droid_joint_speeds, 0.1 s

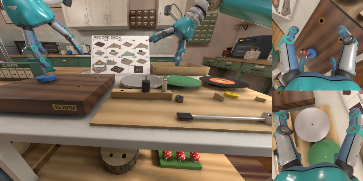R joints 63 54 -33 95 -89 77 -63, 555 -181 152, 27 58 -77, 42 -79 -44, 126, tips 0 -85 115, 90 0 113, 0 89 113, -90 0 113. L joints 70 50 -39 115 -116 98 -41, 516 178 159, 50 -12 -86, -29 -95 -4, 123, tips 0 68 123, 67 0 124, 0 -68 123, -67 0 123. Torso joints 350. Base. Head -8 23. Camera 170 -14 156, 91 -13 -40, -15 -99 0

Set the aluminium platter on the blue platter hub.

[-0.15, -0.18, 0.14, -0.25, 0.33, -0.11, -0.65, 0.00, 0.000, 0.000, 0.000, 0.000, 0.000, 0.000, 0.000, 0.000, 0.000, 0.000, 0.000, 0.000, 0.19, -0.52, -0.12, -0.53, 0.17, -0.20, -0.14, 0.03, 0.000, 0.000, 0.000, 0.000, 0.000, 0.000, 0.000, 0.000, 0.000, 0.000, 0.000, 0.000, 0.000, 0.000, 0.000, 0.00, 0.00, 0.00]
